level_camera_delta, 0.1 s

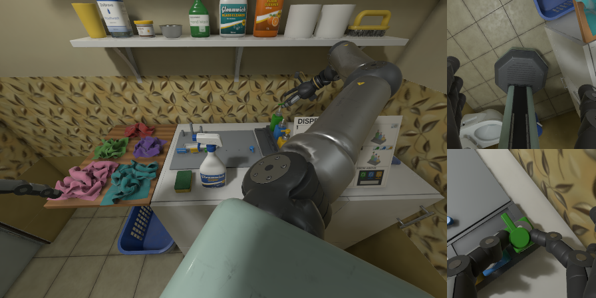R 324 354 734, -56 76 32, 48 -2 88, 19, tips 0 -21 145, 23 79 144, 0 16 146, -23 84 143. L -392 277 101, 0 100 0, 49 0 87, 126, tips 0 76 145, 23 -74 147, 0 -74 147, -23 -74 147. Base. Head -61 42. Camera 1408, 0 68 74, 100 0 0

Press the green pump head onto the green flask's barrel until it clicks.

R496500502500500500485t500505499i500500500m500493498r500504497 L500500500500500500500 B500500500
